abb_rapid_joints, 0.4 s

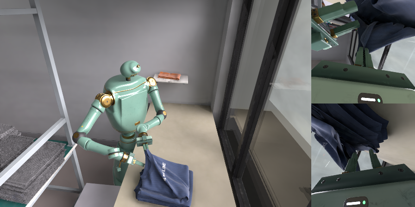R joints 15 56 -25 103 102 -43 -72, 498 -261 915, 55 64 -53, -81 25 -53, 35. L joints 51 -8 -79 83 -6 -65 87, 505 -217 996, 83 -50 -24, 52 85 1, 3. Torso joints 361. Base. Camera 1209 -857 1877, -62 63 -47, 71 70 1
T_ROB_R: MoveAbsJ [15.4,56.0,-25.0,103.0,101.8,-42.7,-72.5], vmax, fine, tool0;
T_ROB_R: g_MoveTo 35.4;
T_ROB_L: MoveAbsJ [51.0,-7.7,-79.3,83.1,-5.9,-65.4,87.5], vmax, fine, tool0;
T_ROB_L: g_MoveTo 3.3;
Set_torso [360.8];
Set_base [0.0,0.0,0.0];

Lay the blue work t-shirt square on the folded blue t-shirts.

T_ROB_R: MoveAbsJ [18.6,56.1,-28.3,102.2,101.6,-43.2,-55.0], vmax, fine, tool0;
T_ROB_R: g_MoveTo 39.9;
T_ROB_L: MoveAbsJ [50.9,-7.6,-79.3,83.1,-5.9,-65.4,87.5], vmax, fine, tool0;
T_ROB_L: g_MoveTo 5.1;
